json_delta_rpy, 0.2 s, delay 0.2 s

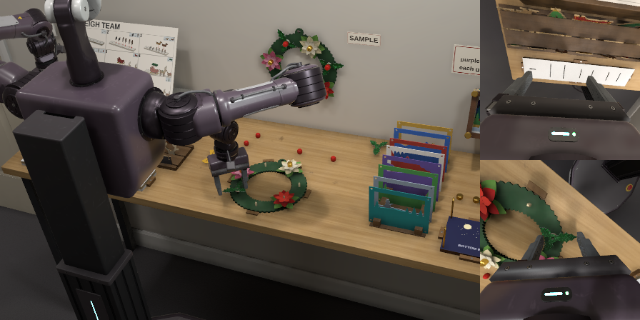R 307 -196 42, 0 0 -100, -61 79 0, 67. L 372 423 209, 0 0 -100, 0 -100 0, 110. Base. Camera -967 -913 1242, 70 38 -60, 39 -91 -11

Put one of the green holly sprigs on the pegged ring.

{"right": {"position": {"x": 0.6, "y": 0.7, "z": -2.5}}}
